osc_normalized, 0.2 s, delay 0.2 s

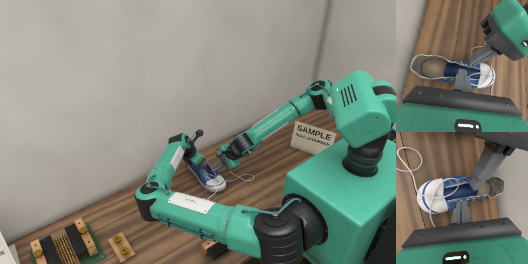R 659 -29 70, 48 31 -82, 87 -3 49, 1. L 692 16 96, -2 -56 -83, -100 4 0, 0. Base. Camera -200 650 1073, 67 -46 -59, -58 -81 -3

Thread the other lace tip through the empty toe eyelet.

[-0.019, -0.053, 0.039, 0.000, 0.000, 0.000, 1.00, 0.000, 0.000, 0.000, 0.000, 0.000, 0.000, 1.00, 0.000, 0.000, 0.000]
